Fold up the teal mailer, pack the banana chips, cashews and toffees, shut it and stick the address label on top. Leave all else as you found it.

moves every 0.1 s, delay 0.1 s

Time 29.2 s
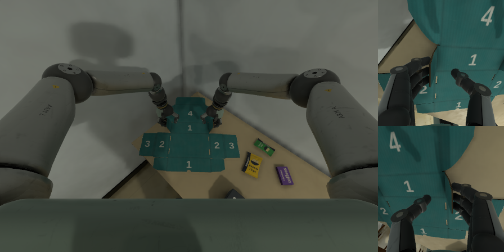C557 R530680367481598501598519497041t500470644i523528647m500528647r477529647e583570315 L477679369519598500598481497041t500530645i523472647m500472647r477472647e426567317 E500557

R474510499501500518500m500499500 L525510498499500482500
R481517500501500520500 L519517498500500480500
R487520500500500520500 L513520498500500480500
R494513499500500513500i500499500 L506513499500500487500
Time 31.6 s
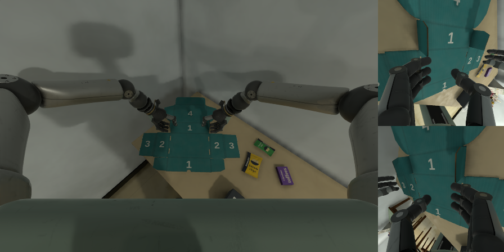C557 R531670350450587502587550497040t500470644i523528647m500528647r477528647e611570302 L475669352550587499587450497041t500530645i523472646m500472647r477472647e397566306 E500557

R521510457 L476511458
R521511456e525501475 L476511457
R522511455e524500474 L477510457
R521512456e522501474 L477512457
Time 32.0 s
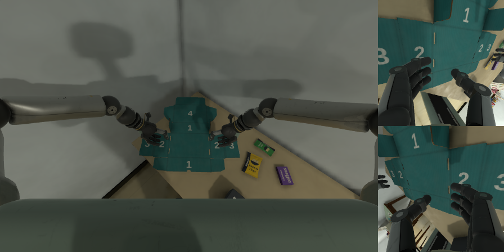C557 R542675329450587502587550497040t500470644i523528647m500528647r477528647e627571287 L463675331550587499587450497041t500530645i523472646m500472647r477472647e381567293 E500557

R520514457 L477514458
R518517461 L480517461
R514521466 L484521467
R509523473 L489523475
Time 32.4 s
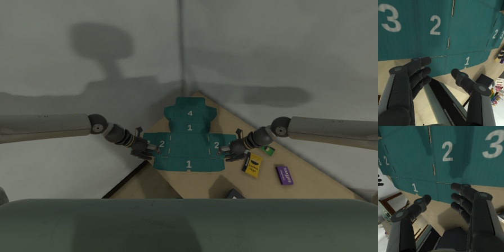C557 R550683312450587502587550497040t500470644i523528647m500528647r477528647e634573277 L455682315550587498587450497041t500530645i523472646m500472647r477472647e373570283 E500557

R505521483 L494521484e501508498
R502517492 L498517491e504507503
R500514497 L500514496e505506505
R499510499 L500510499e504506504
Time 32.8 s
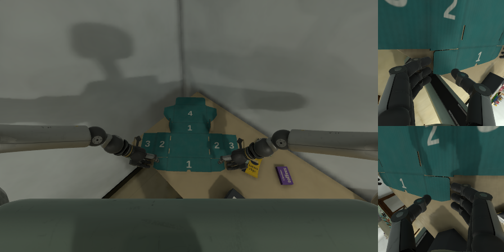C557 R551691308450587501587550497040t500470644i523528647m500528647r477528647e633577276 L453691310550587498587450497041t500530645i523472646m500472647r477472647e373573282 E500557

hold
Rr500501500 L501501499i500499501
hold
R499501499500500501500i500502501
Rr500502501
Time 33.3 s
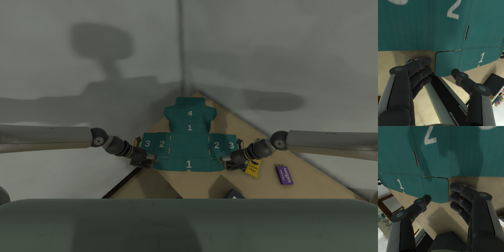C557 R551692308451587502587549497039t500470644i523527646m500527646r477527646e633577276 L453691311550587498587450497039t500530645i523473646m500473646r477472647e374574283 E500557

Ri500503501r500503501 Li500498501m500497501
R497501499m500503501 L503501499i500497501
R494501500 L506500499
R492501500i500503501 L509500498m500496501
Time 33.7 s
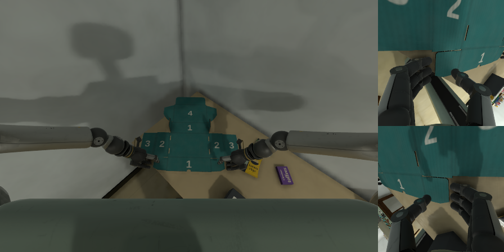C557 R550692308450587502587550497039t500470644i523527646m500527646r477527646e633577277 L453691311550587499587450497039t500530645i523473646m500473646r477472647e374574283 E500557

R491501500i500503501m500503501r500503501 L511500498i500497501
R490501499 L511500498
R490501499i500503501 L510500499
R490498499 L510497499i500499501
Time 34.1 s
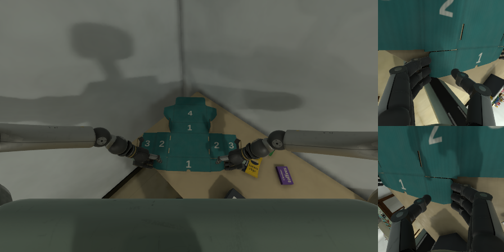C557 R548692308451587502587549497042t500470644i523529647m500529647r477529647e632578278 L457691311549587499587451497042t500530645i523470647m500470646r477471647e375574285 E500557

R491493499 L509492499m500500501r500502500
R492489499i500498500m500497500r500497500 L508487498m500503500r500505499
R494485499i500495499r500495499 L507484498i500505500m500505500r500507499
R493483499i500493499m500492499r500492499 L507483499i500507499m500507499r500509498
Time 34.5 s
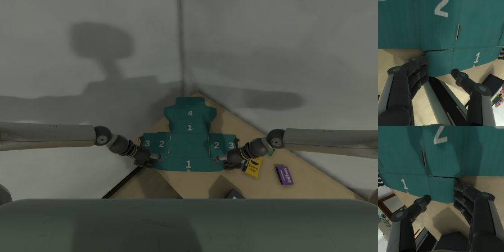C557 R546688308451587501587549497047t500470644i523535648m500535648r477535648e632576277 L458687310548587498587451497047t500530645i523466648m500466648r477466648e374572283 E500557

R492484499i500491499m500491499r500491499 L509484499i500508499m500508499r500510498
R490485499i500491499m500490499r500490499 L510485499i500509499m500509499r500511498
R488486499i500490498m500490498r500490498 L512486499i500509499m500509499r500511498
R486487499i500490499m500490498r500490498 L513487499i500509499m500509499
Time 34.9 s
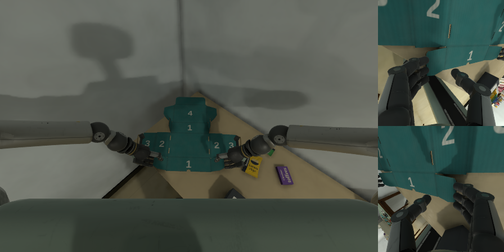C557 R545682308452588502587548497044t500470644i523532647m500532648r477532648e633574277 L460681311548588499588452497044t500530645i523469647m500469647r477469647e373570284 E500557

R485488499i500490499m500490498r500490498 L515488498i500508499m500508499r500510499
R492492499500499501500i500492499 L507492499500500499500i500508499m500507499r500504500
R506496499500499500500m500494499r500494499e503494498 L493496499500500500500i500506499m500506499r500497501
R520503499500500497500i500499500m500501501r500501501e505492495 L480503500500500503500i500501500m500501500r500494501
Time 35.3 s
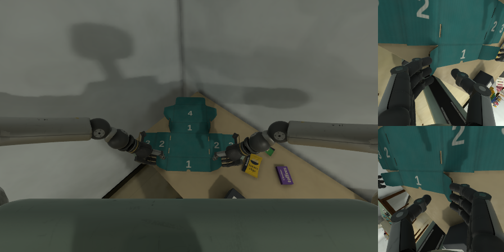C557 R542678308452588501588548497035t500470644i523523646m500523646r477523646e633572278 L462677311548588499588452497037t500530645i523476646m500476646r477478646e373568283 E500557

R525511498500500493500i500504501m500505501r500505501 L474512499500500507500i500496500m500496500
R520514498500500493500i500505501 L480514499500500507500i500495500
R510508499 L491507499i500496500
R502501500500500499500m500502500r500502500 L498501500
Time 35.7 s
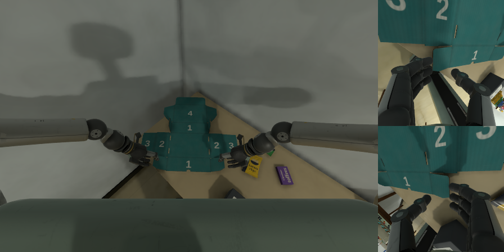C557 R551682308459591501591541497039t500470644i523526647m500526646r477526646e634571277 L453681311541591499591459497039t500530645i523474646m500474646r477473646e372568283 E500557

hold
Ri500501500
hold
hold
L501499500
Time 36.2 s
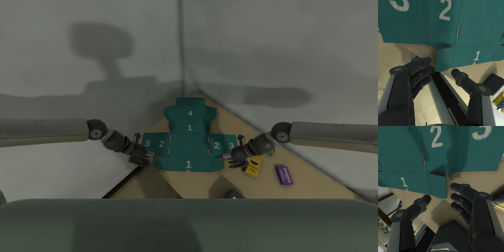C557 R551682308459591501591541497040t500470644i523528647m500528646r477528646e634571277 L453681311541591499591459497040t500530645i523473646m500473646r477473646e372568282 E500557

hold
hold
hold
R497510499500500498500 L501510500500501503500
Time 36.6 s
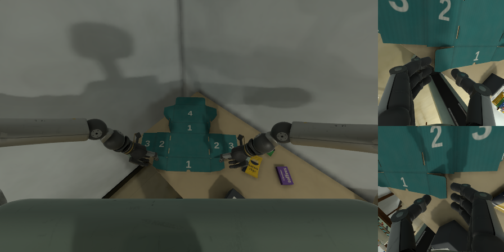C557 R551682308459591501591541497040t500470644i523528647m500528646r477528646e634571277 L453681311541591499591459497040t500530645i523473646m500473646r477473646e372568283 E500557

R495520499500501495500 L503520500500501505500
R494524499500501493500 L506524499500500507500e518509521
R492520500500500491500 L508521499500500509500e521509523
R484507498500500487500 L516507499500500512500e529507529
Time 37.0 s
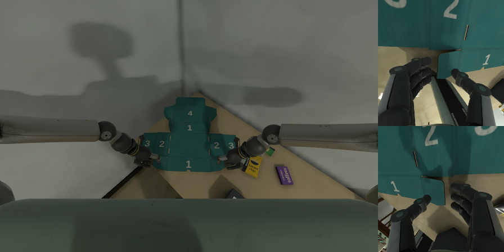C557 R549692308469595501595531497040t500470644i523528647m500528646r477528646e627577284 L455691311531595498595468497040t500530645i523472646m500473646r477473646e380572291 E500557

R477492499500500484500 L523492497501500516500e538499537
R476481500500500486500 L525481498501500514500
R477478500500500490500 L523477499501500510500
R476480499500500496500 L525479498500500504500
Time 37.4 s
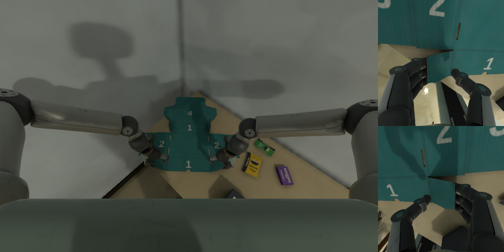C557 R540687308486599501599514496040t500470644i523528647m500528646r477528646e616577296 L464686311514599499599486497040t500530645i523472646m500472646r477472646e391571301 E500557

R474484499500500502500 L527484497500500498500
R471489500500500507500 L529489498500500493500
R470495500500500510500 L530495498500500490500m500500501
R471503500500500514500 L528504498499500486500
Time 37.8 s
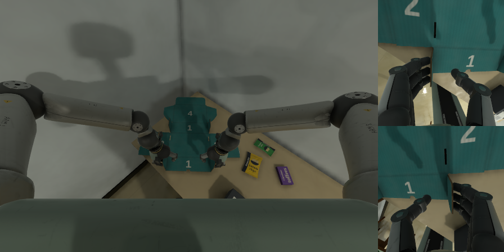C557 R526681308479598501598521496041t500470644i523529647m500528646r477528646e608577302 L477680310521598500598479497041t500530645i523472646m500472646r477472647e399571306 E500557

R474511499500500517500 L525510498499501482500
R480516500501500520500 L519516499500500480500
R487518500501500520500 L513519499500499481500
R494513500501500513500 L506513499500500487500
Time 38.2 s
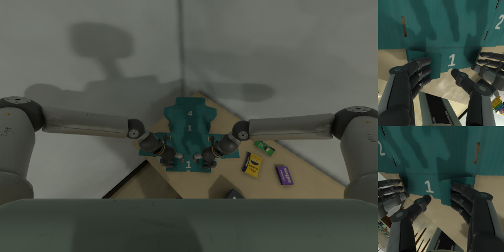C557 R517687309454589501589546496040t500470644i523529647m500528646r477528646e615585294 L487686310546589498589454497041t500530645i523472646m500471647r477472647e392580299 E500557

Lm500502499
Ri500499500 L500500500
hold
hold
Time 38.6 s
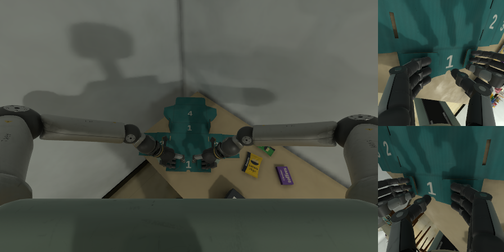C557 R517689309450587502587550497040t500470644i523527647m500528646r477528646e616587292 L487688310550586498586450497039t500530645i523472646m500473646r477472646e391582297 E500557

Lm500499500
R502490498 L497490499
R505472498e510482500 L493472499
R513460499i500501500e518473496 L486460501
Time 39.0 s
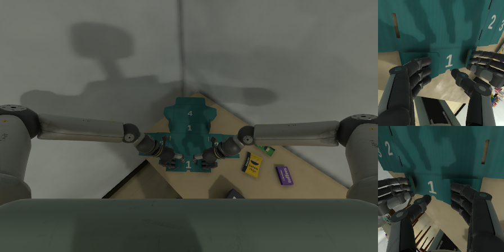C557 R517685308450587502587550497040t500470644i523527647m500528646r477528646e616586292 L486684310550587498586450497040t500530645i523472646m500473646r477472646e390581297 E500557

R523459501e523471489 L476459503
R533468508e527473482 L467468510
R541484515e524480479 L460484518
R546497521e519485481 L456498524
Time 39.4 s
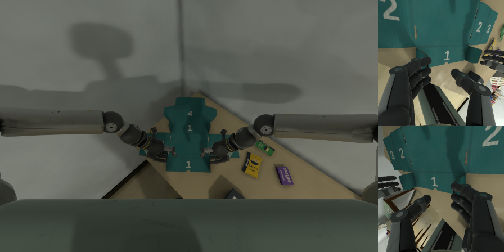C557 R531670312450587502587550497040t500470644i523528647m500528646r477528646e629572285 L472669315550587498586450497040t500530645i523472646m500472646r477472646e378568290 E500557

R547505526 L455506528
R546510526 L455510529
R546511525 L455511528e497496497
R545512524 L456512527
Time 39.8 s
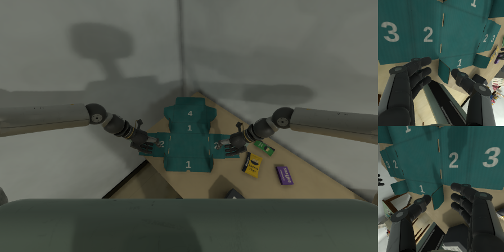C557 R549673322450587502587550497040t500470644i523528647m500528646r477528646e633569279 L455672326550586498586450497040t500530645i523472646m500472646r477472646e374566285 E500557

R544514524 L458514526
R540520522 L461520524
R533525518 L467525520
R526527514 L475527515
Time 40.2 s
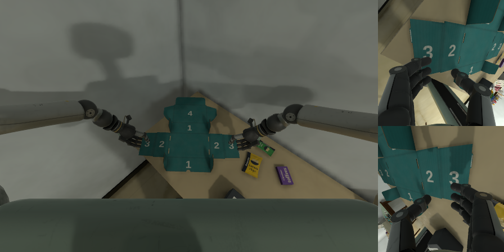C557 R569682333450587501587550497040t500470644i523528647m500528646r477528646e633571279 L436681338551586497586449497040t500530645i523472646m500472646r477472646e376568287 E500557

R518525509 L483525510
R509520505 L491521505
R503516501 L497516501
R499510499 L501510499
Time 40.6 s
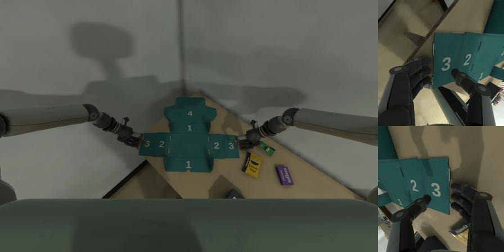C557 R575691336450587502587550497040t500470644i523528647m500528646r477528646e630575281 L431690341550586497586450497040t500530645i523472646m500472646r477472646e379572289 E500557

R499505498 L501504499i500499501
Rm500502501 Li500498501m500498501r500498501
Ri500503501r500502501 L501503499500500500500i500497501r500497501
Rr500503501 Lm500497501
Ri500504502m500504502r500504502 L502503499m500496501r500496501
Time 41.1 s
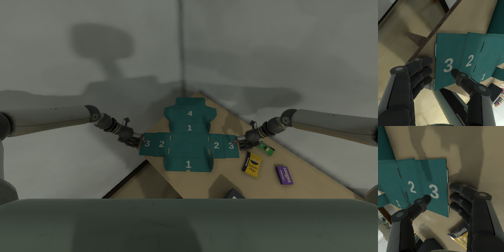C557 R575692337451587502587549497038t500470644i523525646m500526646r477526646e629576283 L431691342550587498587450497038t500530645i523474646m500474646r477474646e380574291 E500557

R496503498i500505502 L504503499i500495502m500496502r500495501
R493502498m500505502r500505502 L507502498m500495502
R490502498i500505501 L510501498i500495502r500495502
R489502498i500505501 L511501498
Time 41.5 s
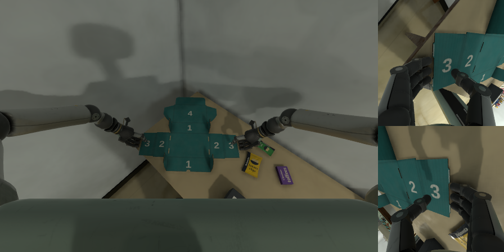C557 R574692337451587502587549497039t500470644i523527647m500527647r477527646e629576283 L432691342549587498587451497040t500530645i523473646m500473646r477472646e380573291 E500557

R489502498i500505501m500504501r500504501 L512501497i500496501m500496501
R489501498m500504501r500504501 L512500497i500496501
R488498498 L511497497500500499500
R489494497499499500500i500500501 L510493497499501500500i500501501
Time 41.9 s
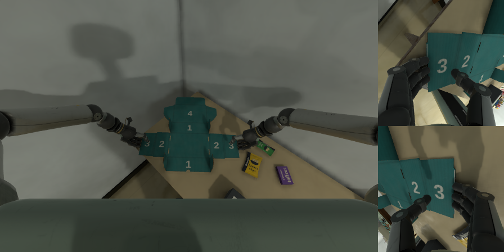C557 R571691337452588503588548496044t500470644i523534647m500532648r477532648e629575283 L435690342548588499588452497044t500530645i523465647m500468648r477468648e380573291 E500557

R490489497499499498500i500497501m500499500r500499500 L509488497499501503500i500505500m500501500r500502499
R490485498500499494500i500493499m500497499r500496499 L510484498500501506500i500508499m500504499r500504499
R489484499500499491500i500490499m500494499r500494499 L512484497501500509500i500511499m500506499r500506499
R486486499500500488500i500488499m500493499r500492499e489489517 L514486497500500512500i500512499m500507499r500507499
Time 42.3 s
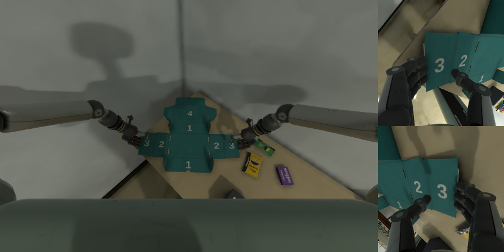C557 R569687336460591502591540496046t500470644i523537648m500534648r477535648e629573283 L437685340541591499591459497047t500530645i523463648m500466648r477466648e379570291 E500557

R484488499500500486500i500487498m500492498r500491498 L516489498500501514500i500514498m500508498r500508498
R484490499499499485500i500485497m500491498r500491498 L517491499500501515500i500515497m500508498r500509498
R483492499499499485500i500484497m500491498r500490498 L517492499500501514500i500516497m500509498r500509498
R483493500499499486500i500484497r500491498 L517493498500501514500i500519497m500502500r500503500e530492526
